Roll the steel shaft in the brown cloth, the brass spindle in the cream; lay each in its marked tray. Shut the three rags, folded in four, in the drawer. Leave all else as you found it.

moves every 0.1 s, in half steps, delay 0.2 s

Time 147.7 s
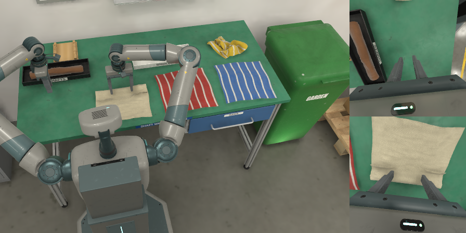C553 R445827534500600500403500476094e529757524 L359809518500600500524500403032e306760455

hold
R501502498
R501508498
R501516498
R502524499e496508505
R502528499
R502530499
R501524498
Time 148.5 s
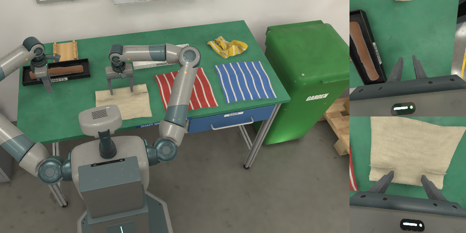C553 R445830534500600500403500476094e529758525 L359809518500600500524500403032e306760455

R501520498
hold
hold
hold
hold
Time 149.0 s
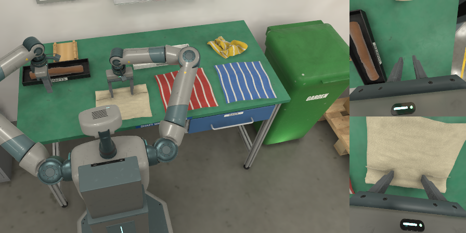C553 R445834534500600500403500476094e529759526 L359809518500600500524500403032e306760455

R502500499
R502502499
R502504499
R501504498
R501506498
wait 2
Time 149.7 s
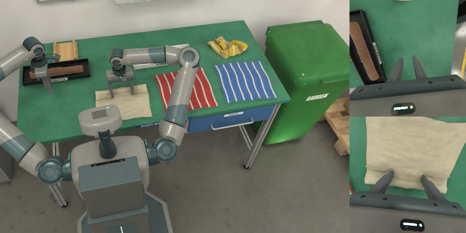C553 R445834534500600500403500476094e529759526 L359808518500600500524500403032e306760455

hold
R502502501
R501504502
R500504506
R499502510
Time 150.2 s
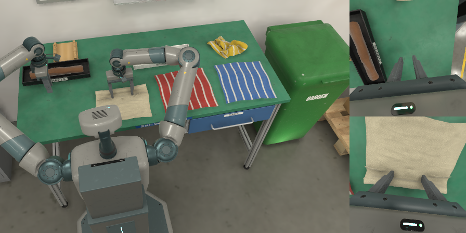C553 R445835534500600501403500476094e529760526 L359809518500600500524500403032e306760455

R497502516
R496504520
R495504526
R493504529
R493504531
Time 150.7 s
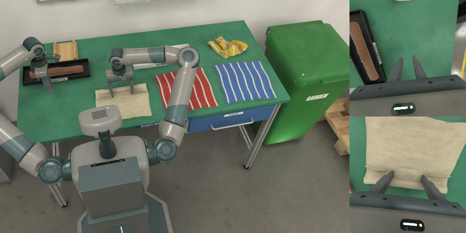C553 R445835536500600500403501476094e528761527 L359809518500600500524500403032e306760455

R492504533
R492504535
R492504535
R492504535
R492504535
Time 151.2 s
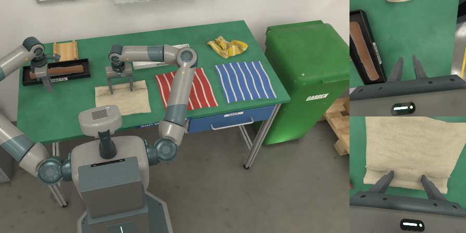C553 R443835542500600500403500476094e527762528 L359808518500600500524500403032e306760455

R492504535
R491504537
R492504535
R492504535
R492504533
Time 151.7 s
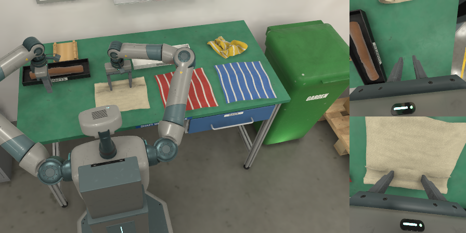C553 R442835548500600500403501476094e524764530 L359808518500600500524500403032e306760455

R493504531
R494504527
R495504524
R497504518
R498504514
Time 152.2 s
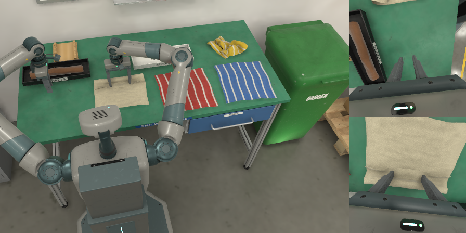C553 R440835554501600500403501476094e522765531 L359808518500600500524500403032e306760455

hold
hold
R499504502
hold
hold
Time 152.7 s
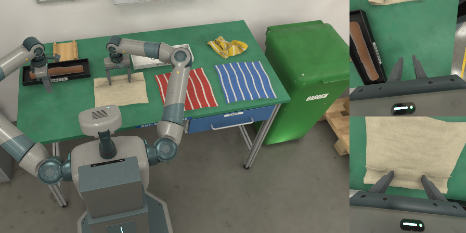C553 R439835557500600500403501476094e520766531 L359808518500600500524500403032e306760455

R500500500
R500494500
R500486500
R501476498
R501468496
R501462496500500500497
R501462498500502500500
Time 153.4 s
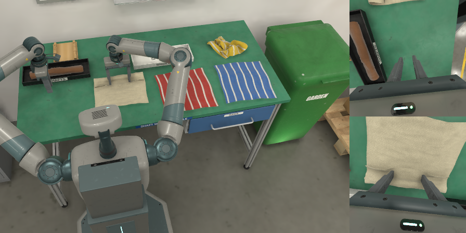C553 R439833557500600500403500476094e520765531 L359809518500600500524500403032e306760455

R499466502502508501496
R497474510503516503500
R497480516507526504491
R495486524509536505500
R493492529511542505492e493486494
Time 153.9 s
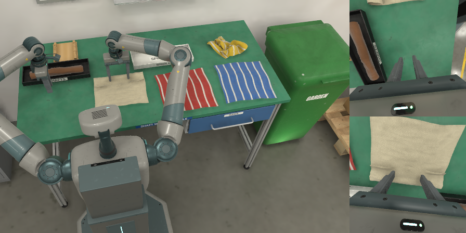C553 R439827557500600501402500479087e520763530 L359808518500600500524500403032e306760455

R493494531511546505500e492486493
R492496533510546507493e492486493
R495496532510546507500
R495494530510542507497
R497494524509534505500
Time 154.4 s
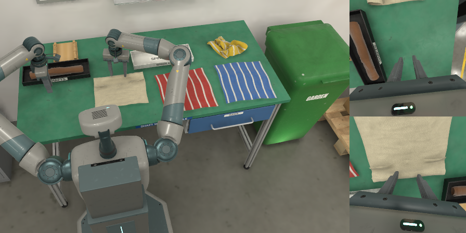C553 R437826564497600508400497509063e519759528 L359809518500600500524500403032e306760455

R497496518507526504500
hold
hold
hold
hold
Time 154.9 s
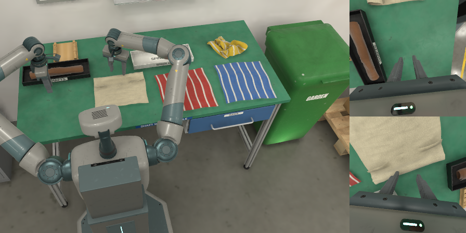C553 R437825568497599513404493528060e518758528 L359809518500600500524500403032e306760455

hold
R501504502
R501508504
R500514506
R499514504
R499512502
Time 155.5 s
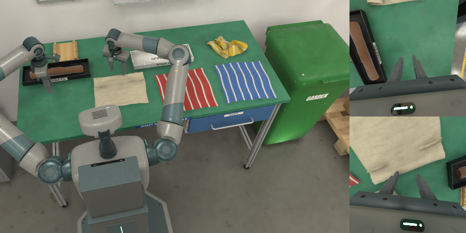C553 R436826569496599514404493528060e518758528 L359808518500600500524500403032e306760455

hold
hold
R502498499
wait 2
R502500499
R502504501
R500508500
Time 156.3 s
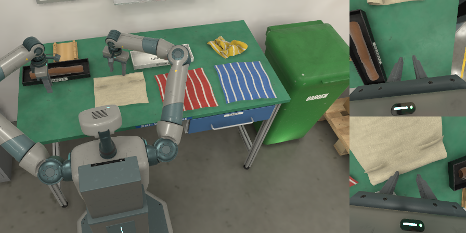C553 R436828569496599514404493528060e518760528 L359809518500600500524500403032e306760455

R500510500
R500510500
hold
R502510499
R502510492
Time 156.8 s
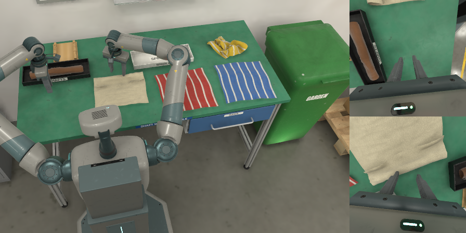C553 R436828569497599514404493528060e518760529 L360808518500600500524500403032e306760455

R503508488
R505510485
R505510485
R505510483
R506510481
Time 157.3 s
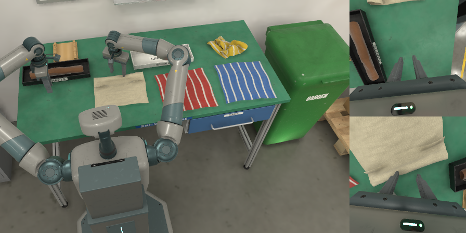C553 R437828568497599514404493528060e518760529 L359809518500600500524500403032e306760455

R506510481
R506510481
R506510479
R506510479
R506510479
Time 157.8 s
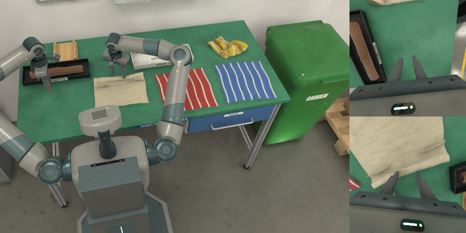C553 R437829565497599514404493528060e520759528 L359809518500600500524500403032e306760455

R506510479
R506510479
R506510481499500502500
R505510483
R505510483
